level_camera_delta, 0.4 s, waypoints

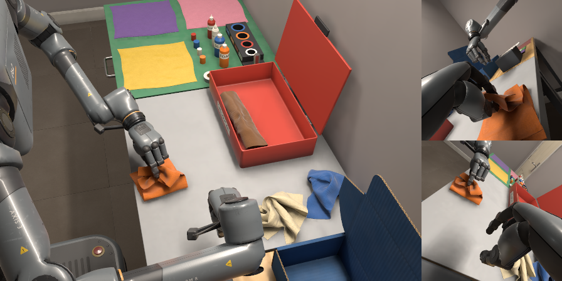R 25 863 576, -1 100 8, -15 -8 99, 20, tips 17 21 124, 26 71 125, 6 44 75, -13 41 66. L -141 928 780, 34 83 -45, -50 56 66, 0, tips 17 -39 122, 24 -55 124, 6 -45 64, -14 -43 56. Base. Camera 971, 0 72 69, 100 -1 0

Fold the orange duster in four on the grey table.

R500500500500500500501t500500500i500500500m500499499r500500501 L498506504505500505500t501495498i500506498m500500500r500500500 B500500500
